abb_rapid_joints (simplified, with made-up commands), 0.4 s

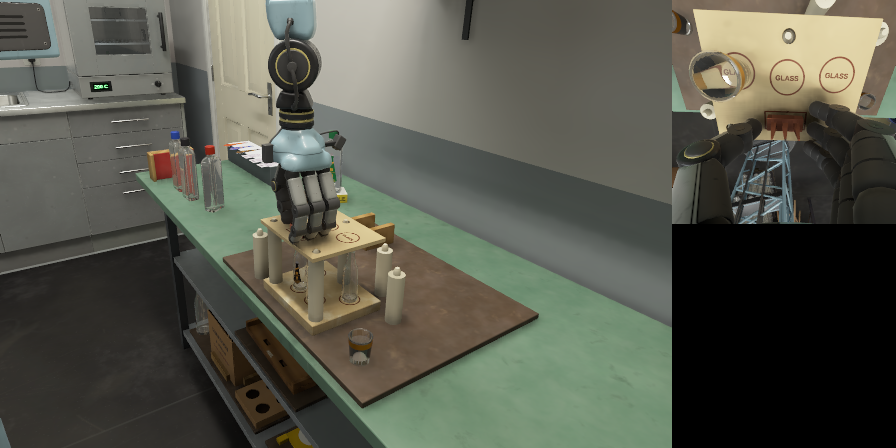R joints 38 54 -2 122 19 4 55, 445 -322 199, 0 -1 -100, -38 -93 1, 60, tips 0 -42 176, 30 40 178, 0 41 179, -30 40 178. Torso joints 853. Base. Camera -187 -835 550, 76 51 -40, 57 -82 2
MoveAbsJ [37.7,53.8,-2.1,122.5,18.7,3.8,54.5], v10, fine, tool0;
g_MoveTo 59.7;
Set_thumb [0.0,-41.7,175.7];
Set_index [30.3,40.3,178.1];
Set_middle [0.0,41.3,178.6];
Set_ring [-30.3,39.9,178.1];
Set_torso [852.6];
Set_base [0.0,0.0,0.0];

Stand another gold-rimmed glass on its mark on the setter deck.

MoveAbsJ [36.7,50.4,-3.1,124.0,18.9,5.8,54.7], v40, fine, tool0;
g_MoveTo 55.4;
Set_thumb [0.0,-39.1,175.7];
Set_index [30.3,39.0,178.1];
Set_middle [0.0,39.1,178.1];
Set_ring [-30.3,37.5,178.1];
